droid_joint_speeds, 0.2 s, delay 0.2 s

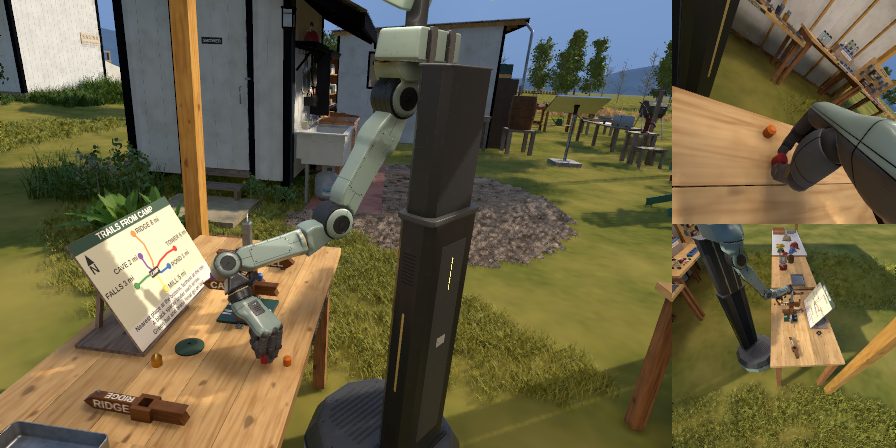R joints -79 25 58 37 -96 -114, 56 494 31, -4 4 -100, -98 -20 4, 7, tips 20 36 148, 22 71 150, 8 54 76, -13 52 67. Torso joints 715. Base. Camera -730 1046 740, 66 -67 -33, -70 -71 5

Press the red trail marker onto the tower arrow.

[0.06, -0.20, 0.40, 0.07, 0.14, 0.47, 1.00, 0.000, 0.000, 0.000, 0.000, 0.000, 0.000, 0.000, 0.000, 0.000, 0.000, 0.000, 0.000, 0.000, 0.000, 0.000, 0.00]
